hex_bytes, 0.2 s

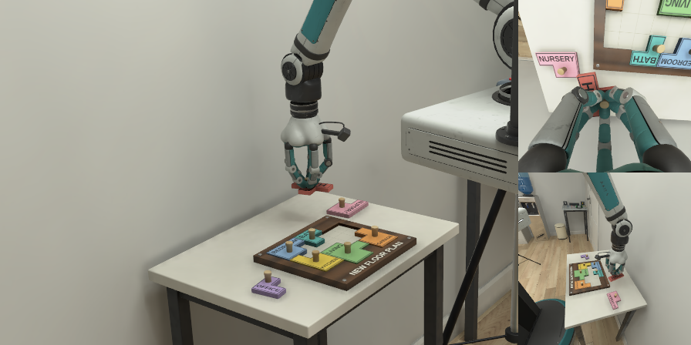R 66 649 1775, 0 100 1, -100 0 0, 8, tips 0 -12 146, 12 -4 146, 7 9 147, -7 10 146, -11 -4 147. Base. Camera 752, -2 33 94, 100 6 0

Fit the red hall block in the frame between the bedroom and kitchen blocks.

99180E8007F380BCA2FFF800800800800800800800800800800800800800800800800800800
